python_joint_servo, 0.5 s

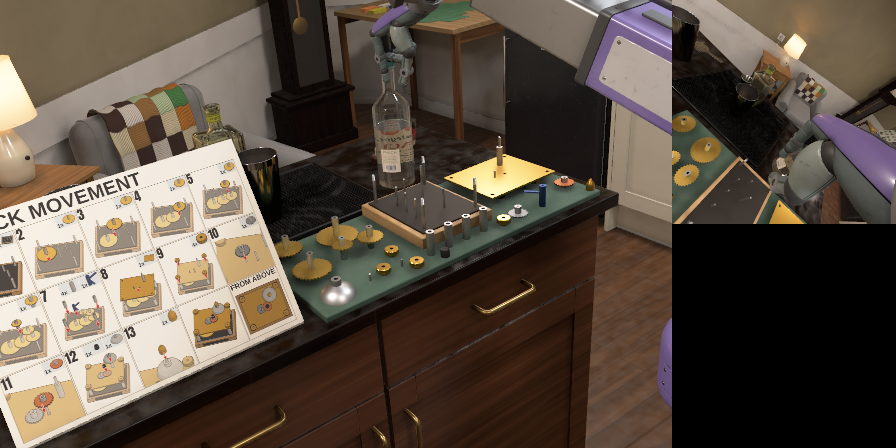R joints -25 110 176 2 -73 -3, 699 328 288, 0 0 -100, 88 47 0, 9, tips 15 28 122, 15 67 123, 6 36 87, -9 31 78, -18 32 70. Torso joints 710. Base. Camera -411 626 599, 88 -13 -45, -21 -97 -12
arm.servo_j([-0.440, 1.928, 0.176, 0.028, -1.280, -0.046])
arm.gripper.move(0.009)
arm.move_thumb(0.015, 0.028, 0.122)
arm.move_index(0.015, 0.067, 0.123)
arm.move_middle(0.006, 0.036, 0.087)
arm.move_ring(-0.009, 0.031, 0.078)
arm.move_little(-0.018, 0.032, 0.070)
torso.move(0.710)
base.move(0.000, 0.000, 0.000)

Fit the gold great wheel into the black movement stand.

arm.servo_j([-0.494, 1.829, 0.172, 0.030, -1.183, -0.044])
arm.move_middle(0.006, 0.036, 0.088)
arm.move_little(-0.018, 0.033, 0.071)
